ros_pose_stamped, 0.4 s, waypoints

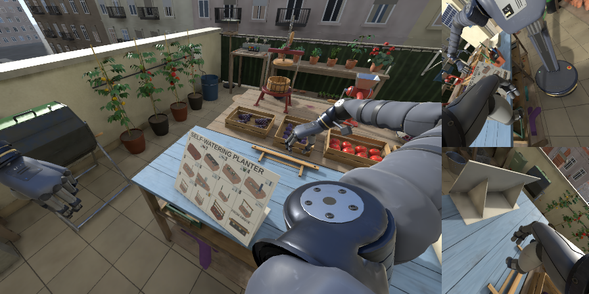R 244 -665 215, -1 0 -100, 84 55 -1, 38, tips 15 21 124, 24 73 126, 6 74 126, -10 40 66, -21 39 60. L 523 52 315, 0 0 -100, 84 54 0, 31, tips 16 -24 125, 24 -70 126, 6 -70 125, -10 -40 66, -21 -39 59. Base. Head -46 40. Camera 109 -61 684, 53 -55 -65, -72 -69 0
right_pose: {position: {x: 0.2435, y: -0.6653, z: 0.2149}, orientation: {x: -0.477, y: -0.879, z: 0.003, w: 0.002}}
right_gripper: {position: 0.0376}
right_thumb: {thumb_x: 0.0151, thumb_y: 0.0207, thumb_z: 0.1241}
right_index: {index_x: 0.0237, index_y: 0.0731, index_z: 0.1256}
right_middle: {middle_x: 0.0063, middle_y: 0.0736, middle_z: 0.1256}
right_ring: {ring_x: -0.0100, ring_y: 0.0403, ring_z: 0.0659}
right_little: {little_x: -0.0211, little_y: 0.0394, little_z: 0.0598}
left_pose: {position: {x: 0.5229, y: 0.0519, z: 0.3150}, orientation: {x: 0.477, y: 0.879, z: -0.001, w: 0.001}}
left_gripper: {position: 0.0312}
left_thumb: {thumb_x: 0.0156, thumb_y: -0.0240, thumb_z: 0.1247}
left_index: {index_x: 0.0237, index_y: -0.0701, index_z: 0.1255}
left_middle: {middle_x: 0.0064, middle_y: -0.0702, middle_z: 0.1250}
left_ring: {ring_x: -0.0096, ring_y: -0.0400, ring_z: 0.0656}
left_little: {little_x: -0.0214, little_y: -0.0389, little_z: 0.0593}
base: {forward: 0.0000, left: 0.0000, turn_left: 0.000}
head: {pan: -0.803, tilt: 0.706}

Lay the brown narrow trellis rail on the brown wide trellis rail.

right_pose: {position: {x: 0.2662, y: -0.7019, z: 0.1812}, orientation: {x: -0.660, y: -0.751, z: 0.005, w: 0.000}}
right_gripper: {position: 0.0381}
right_thumb: {thumb_x: 0.0153, thumb_y: 0.0206, thumb_z: 0.1239}
right_index: {index_x: 0.0236, index_y: 0.0734, index_z: 0.1261}
right_middle: {middle_x: 0.0063, middle_y: 0.0738, middle_z: 0.1257}
right_little: {little_x: -0.0205, little_y: 0.0394, little_z: 0.0592}
left_gripper: {position: 0.0313}
left_ring: {ring_x: -0.0096, ring_y: -0.0400, ring_z: 0.0657}
left_little: {little_x: -0.0211, little_y: -0.0390, little_z: 0.0588}
